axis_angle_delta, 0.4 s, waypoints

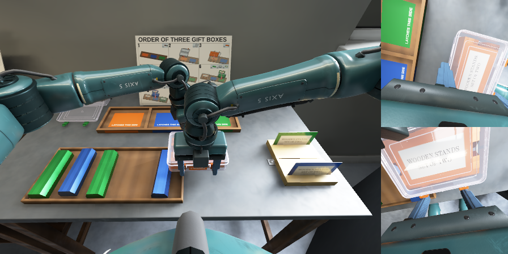R 361 -21 92, 0 -1 -100, 2 -100 1, 74. L 504 -17 92, 1 -28 -96, -100 -2 0, 0. Base. Head 0 43. Camera 112 0 478, 73 0 -68, 0 -100 0

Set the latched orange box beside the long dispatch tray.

right position: 6.4 5.8 0.0; rotation: 0.10 -0.79 -0.60 1.9; gripper: 7.4
left position: 4.8 5.5 -0.1; rotation: -0.01 0.82 -0.57 1.7; gripper: 0.0
